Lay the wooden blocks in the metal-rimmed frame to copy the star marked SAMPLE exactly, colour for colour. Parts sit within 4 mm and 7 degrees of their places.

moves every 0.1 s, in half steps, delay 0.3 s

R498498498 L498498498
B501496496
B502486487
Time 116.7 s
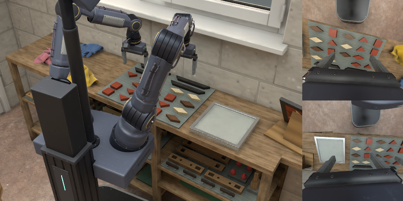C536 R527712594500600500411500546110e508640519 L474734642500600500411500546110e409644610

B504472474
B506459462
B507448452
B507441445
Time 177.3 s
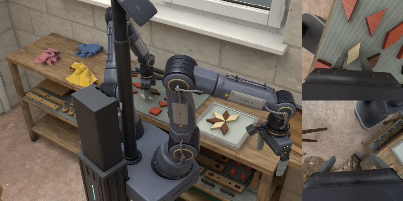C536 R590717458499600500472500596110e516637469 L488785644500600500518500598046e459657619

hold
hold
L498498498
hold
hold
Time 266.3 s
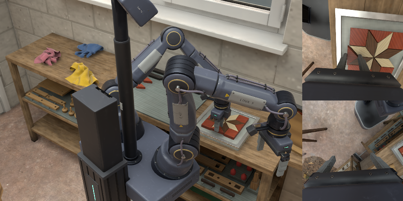C536 R590718458499600500472500596110e515637469 L572781573500600500558500581034e516669590

L498500500500500500505
hold
hold
hold
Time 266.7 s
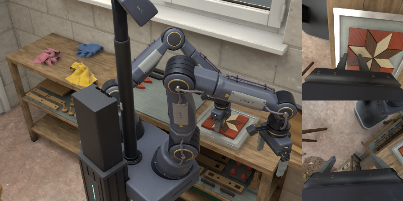C536 R590718458499600500472500596110e515637469 L572782574500600500558500581034e516670591

hold
hold
hold
L498496500
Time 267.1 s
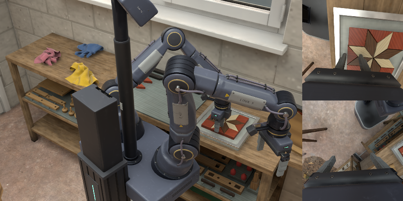C536 R590718458499600500472500596110e515637469 L572782574500600500558500581039e516670590

L496490502
L494480506
L485472513500500500508
L466468535
L447468560e446470544
L428476585
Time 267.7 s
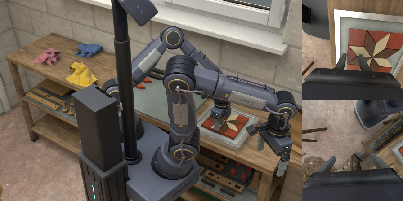C536 R590718458499600500472500596110e515637469 L571779574500600500558500581039e515669591

L416488598
L409494604
L407498606500498500500
L405500606
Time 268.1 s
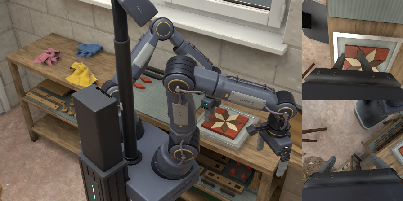C536 R590718458499600500472500596110e515638469 L560774588500600500558500581047e505663599

L407500606
L409498606
L407498608
L407498604
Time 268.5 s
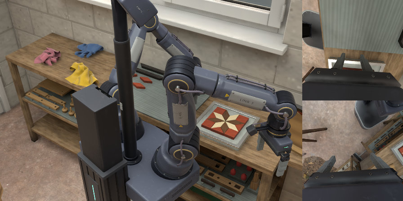C536 R590718458499600500472500596110e515638469 L541774610500600500558500582047e488659609

L405500608500498500500
L409500606
L409498606
L409498604
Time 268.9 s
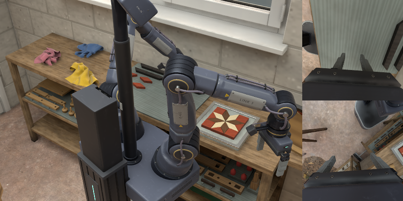C536 R590718458499600500472500596110e515638469 L521773633500600500558500582047e472657616

L407498606502498500500
L405500608
L407500606
L409498604
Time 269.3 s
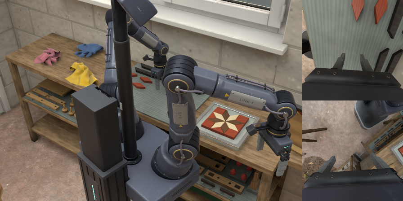C536 R590718458499600500472500596110e516638469 L503773655500600499557500582047e459659621

L407498606
L409500604500498500500
L412502600
L422506589
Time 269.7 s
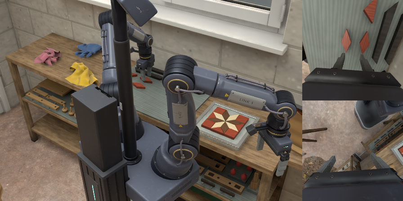C536 R590717458499600500472500596110e515638469 L483773678500600500556500583047e450665626

L437512573
L462514544
L479512523
L494506506
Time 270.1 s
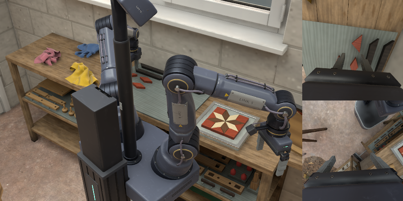C536 R590717459499600500472500596110e515638469 L466775698500600499556501583047e444675633

L498502500
hold
hold
hold
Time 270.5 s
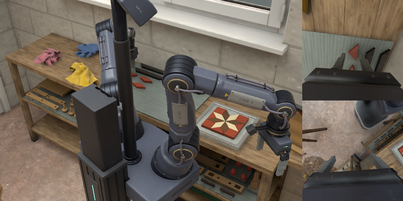C536 R590717459499600500472500596110e515638469 L462777703500600499556500583047e443681636

hold
hold
L500498496
L502498496
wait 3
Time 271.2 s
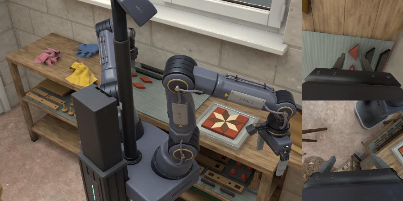C536 R590717459500600500472500596110e515638469 L462777702500600500556500583047e443681636

L500508498
L500518498
L498528498
L498530498
L500522498
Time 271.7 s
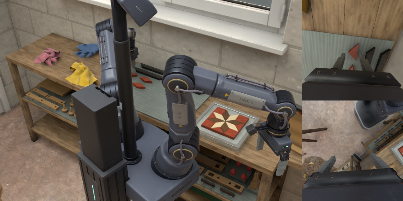C536 R590717458500600500472500596110e515638469 L463778702500600500556500583047e443681637

L500510498
L500504498
hold
hold
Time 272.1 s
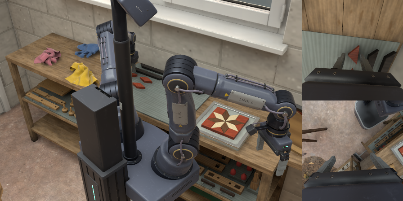C536 R590717459499600500472500596110e515638469 L462784702500600500556500583047e444684638

L500496498500500500483
hold
hold
hold
hold
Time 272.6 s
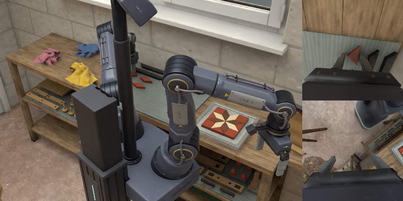C536 R590717459500600500472500596110e515638469 L463785702500600499556500583047e444685638

L500498498500500500493
hold
hold
L498494498
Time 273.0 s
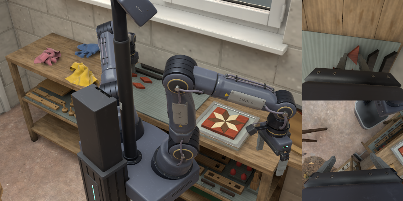C536 R590717459500600500472500596110e515638469 L463784702500600499555500583034e444685638

L500488498
L504476494
L515462487
L535454470
L558456452
L583468436
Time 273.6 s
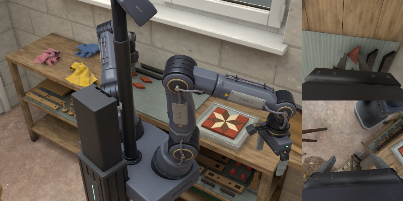C536 R590717459500600500472500596110e515638469 L463782702500600499555501583034e444684638

L597482422
L608492415
L608496415500502500500
L608498415
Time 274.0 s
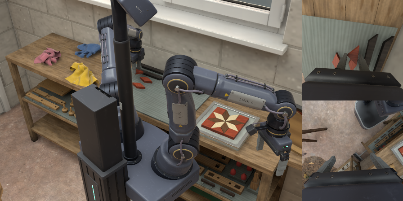C536 R590717458500600500472500596110e515638469 L474774693500600500555500583034e447674633

L606498417
L608498415
L606498415
L606498415
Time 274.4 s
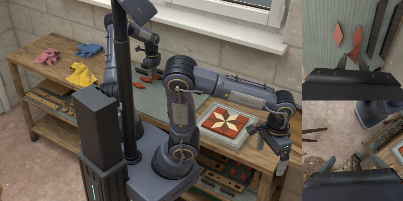C536 R590717458500600500472500596110e515638469 L497774676500600500556500583034e457667628

L606498417500502500500
L608498417
L608498417
L606500417
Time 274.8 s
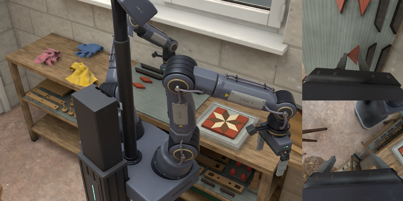C536 R590717458500600500472500596110e515638469 L520773658500600500556500583034e469665625

L606500417e571518479
L606498415500502498500
L608498415
L606498417
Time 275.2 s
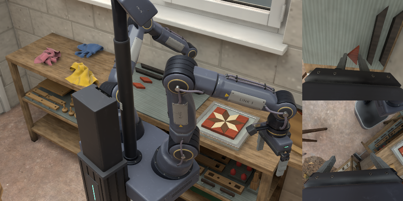C536 R590718458499600500472500596110e515638469 L542773641500600500557500582033e485666620

L608498415
L606500417500502500500
L602502420
L589506430
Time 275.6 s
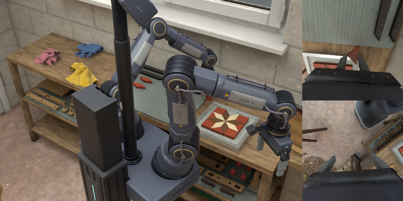C536 R590718458499600500472500596110e515637469 L565774624500600500557500582033e501671613

L571508443
L546510464
L523510481
L506508496
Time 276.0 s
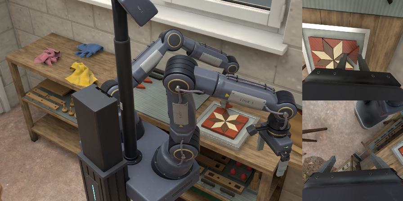C536 R590718458499600500472500596110e515637469 L586774607499600500558501581033e517681603

L500504498
hold
hold
hold
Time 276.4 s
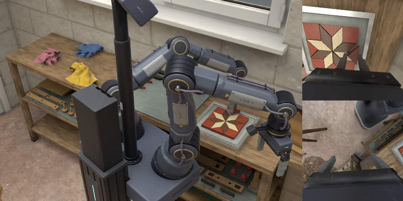C536 R590718458499600500472500596110e515637469 L593777602500600500558500581033e522686599

hold
hold
L496498502
L494498504
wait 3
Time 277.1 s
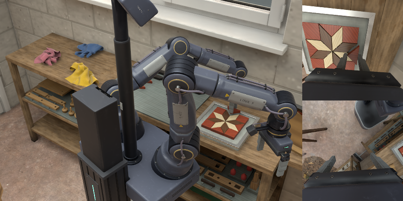C536 R590718458499600500472500596110e515637469 L593777602500600500558500581033e522686599

L500504498
L500510498
L500516498
L498516500
L496514498
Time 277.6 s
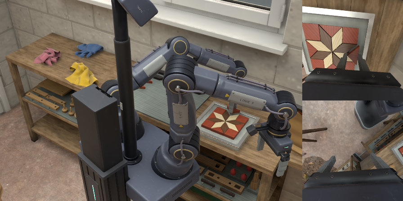C536 R590718458499600500472500596110e515637469 L593777602500600500558500581033e522686599

L494508496
L494504496
L494502496
hold
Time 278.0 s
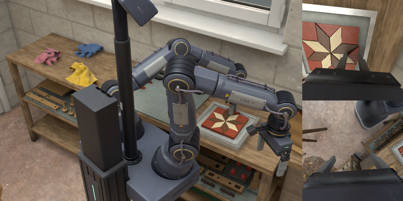C536 R590718458499600500472500596110e515637469 L593781602500600500558500581033e523687599

L498500498500502500510
L498500500500502500505
hold
hold
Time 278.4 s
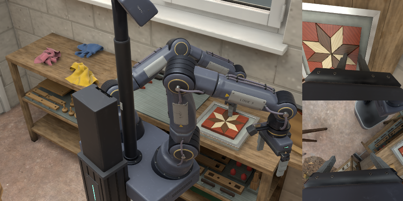C536 R590718458499600500472500596110e515637469 L592782601500600500558500581033e523687599

hold
hold
hold
hold
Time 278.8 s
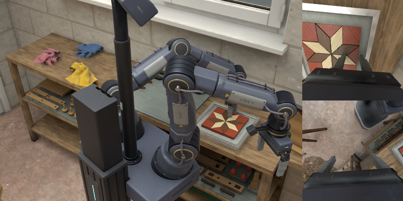C536 R590718458499600500472500596110e515637469 L593782601500600500559500581041e523687599

L498494500
L496490500
L494480506
L485472515
L466466539
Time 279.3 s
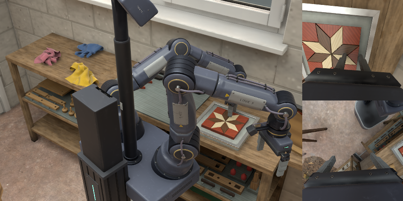C536 R590718458499600500472500596110e515637469 L593781601500600500559500581038e523687599

L445468564
L426478591500498500500
L413486608
L405494616
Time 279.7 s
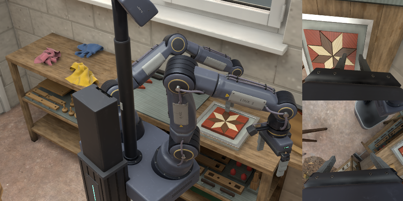C536 R590718458499600500472500596110e515637469 L588776606500600500559500581038e519683601

L405496614
L405498616
L405498618
L407500614
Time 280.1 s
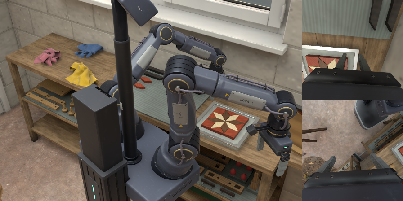C536 R590718458499600500472500596110e515637469 L570773629500600500558500581038e506676613

L407502612
L420508599
L434512581
L458514550
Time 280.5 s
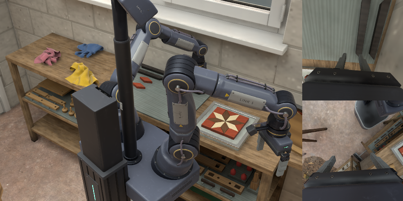C536 R590718458499600500472500596110e515637469 L551774653500600500558500581038e492675623

L479512525
L492508508
L496504502
hold
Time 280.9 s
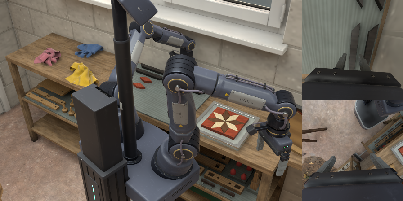C536 R590717458499600500472500596110e515637469 L539776667500600500558500581038e483678629

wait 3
L500498498
hold
L500498498
hold
L500500498
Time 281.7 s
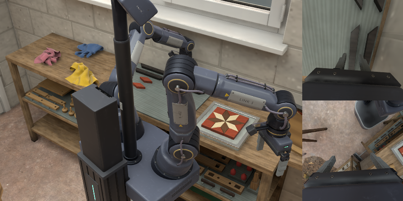C536 R590717458499600500472500596110e515637469 L539777668500600500558500581038e483678630

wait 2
L498508498
L498520498
L498530498
L500530500
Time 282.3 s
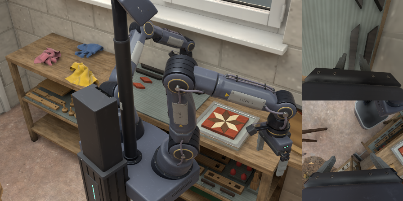C536 R590718458499600500472500596110e515637469 L539777668500600500558500581038e484679630

L500520500
L498512498
L498504500
hold
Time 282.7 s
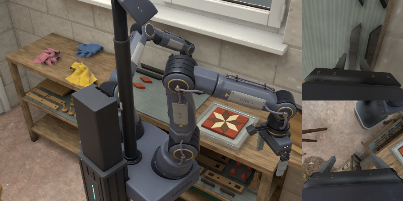C536 R590718458499600500472500596110e515637469 L539783668500600500558500581038e485681631

hold
L498498498500500498482
hold
L498498498500500500500
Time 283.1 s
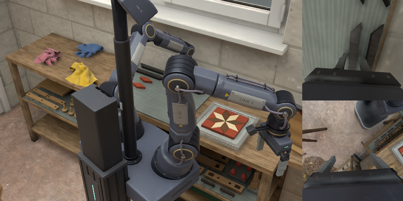C536 R590718458499600500472500596110e515637469 L539785668500600500558500581038e485682631

hold
L500498500
L500500500500500500492
hold
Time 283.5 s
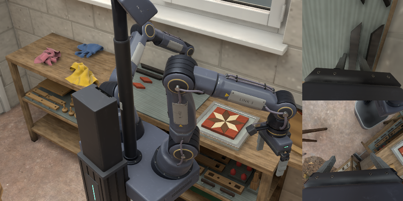C536 R590717458499600500472500596110e515637469 L539785668500600500558500581030e485682631

hold
L498496498
L498490496
L499474488
L503460476
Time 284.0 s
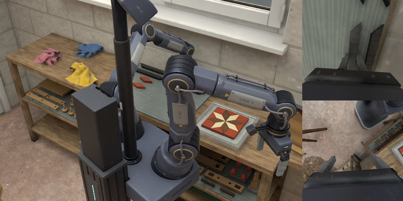C536 R590717458499600500472500596110e515637469 L539785668500600500558500581025e485682631

L524454455
L547456434
L572468417
L586482408
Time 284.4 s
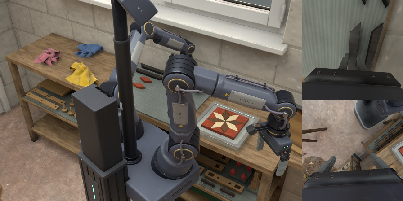C536 R590717458499600500472500596110e515637469 L540779664500600500558500581025e484679630

L596494404
L598496406
L596498406e568524463
L596498404
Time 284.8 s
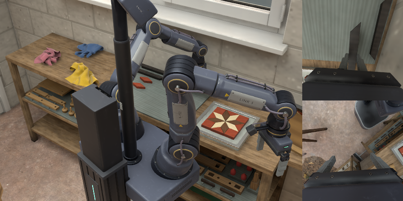C536 R590718458499600500472500596110e515637469 L556774647500600500558500581025e492674623

L596500406
L596500406
L584506420
L567510435
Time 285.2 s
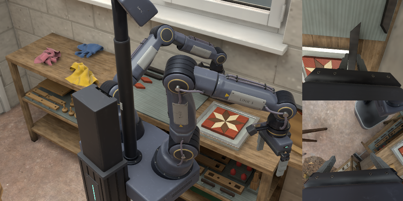C536 R590718458499600500472500596110e515637469 L576774627500600500558500581025e506679614

L540510460
L519510481
L506506494
L500502498
